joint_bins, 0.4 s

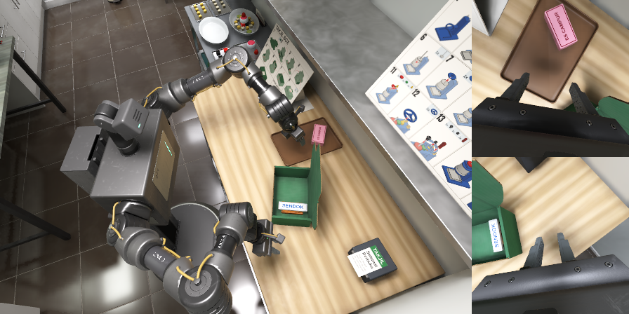R joints 121 35 -118 127 -70 -14 5, 535 -254 153, 48 -6 -88, -11 -99 0, 29. L joints 114 16 -123 85 -71 5 14, 646 236 129, 28 21 -94, 61 -79 0, 80. Torso joints 697. Base. Camera 489 -530 1183, -9 53 -84, 100 2 -9

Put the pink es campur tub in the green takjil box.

128 127 128 127 128 128 128 66 127 128 128 126 127 128 128 186 128 128 128 128
